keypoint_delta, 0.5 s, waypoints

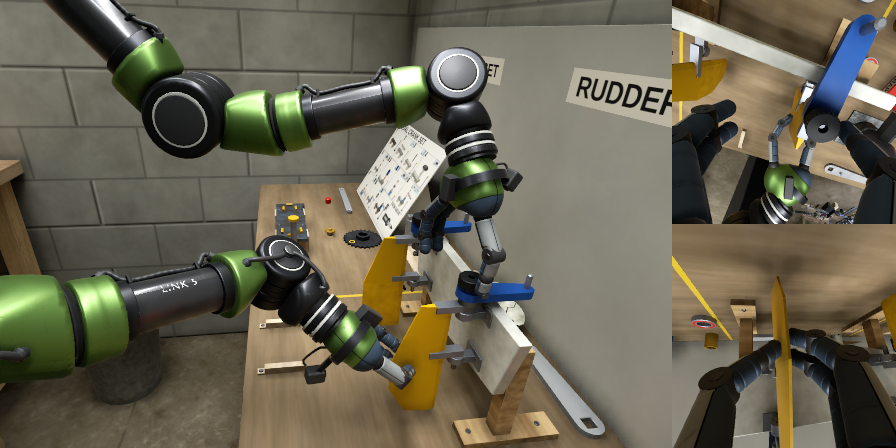R 109 433 437, 69 67 28, -37 -1 93, 1, tips 0 -10 145, 12 10 146, -12 8 147. L 174 286 485, -2 100 4, 38 5 -92, 95, tips 0 60 145, 12 -53 146, -12 -53 147. Base. Camera 539, 1 43 90, 100 -3 0

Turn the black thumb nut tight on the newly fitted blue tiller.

R500500500498499504502499496t500514493i500487494m500487494 L480501504495498516507500486t500490501i500500500m500500500 B500500500
